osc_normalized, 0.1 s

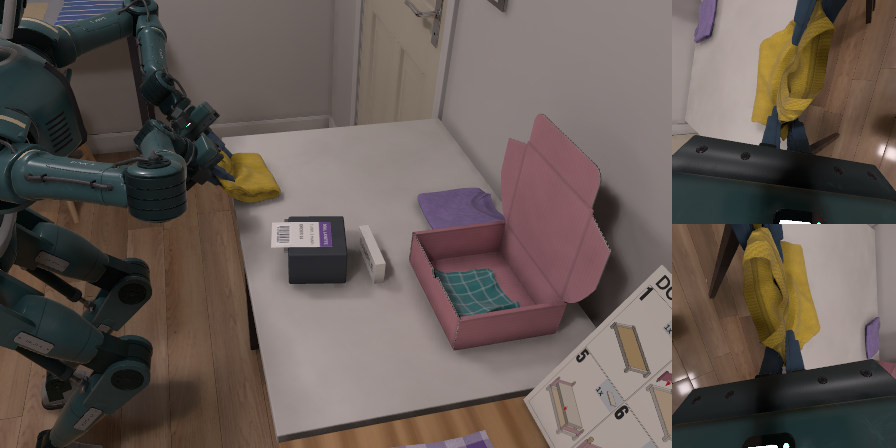R 437 -41 51, 64 27 -72, 75 1 66, 6. L 442 62 50, 62 -38 -69, -75 -1 -66, 10. Base. Camera 381 -1209 830, 20 76 -61, 97 -23 3

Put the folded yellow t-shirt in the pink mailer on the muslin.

[0.014, 0.002, 0.043, 0.000, 0.000, 0.000, 0.92, 0.017, 0.000, 0.036, -0.013, 0.010, -0.010, 0.90, 0.000, 0.000, 0.000]
